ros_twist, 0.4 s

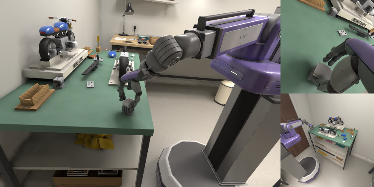R 587 195 917, 1 2 -100, 76 -65 -1, 41, tips 15 18 123, 23 74 123, 6 74 123, -8 29 71, -17 30 62. Base. Camera 603 656 1201, -11 -87 -48, -99 7 11

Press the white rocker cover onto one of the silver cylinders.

twist: {linear: {x: 0.001, y: 0.000, z: 0.021}, angular: {x: 0.00, y: 0.00, z: 0.00}}
gripper: {position: 0.038}
thumb: {thumb_x: 0.000, thumb_y: 0.005, thumb_z: -0.003}
index: {index_x: 0.003, index_y: -0.002, index_z: 0.000}
middle: {middle_x: 0.000, middle_y: 0.000, middle_z: 0.000}
ring: {ring_x: 0.001, ring_y: 0.002, ring_z: 0.006}
little: {little_x: -0.001, little_y: 0.003, little_z: 0.005}
cmd_vel: {linear: {x: 0.000, y: 0.000}, angular: {z: 0.000}}
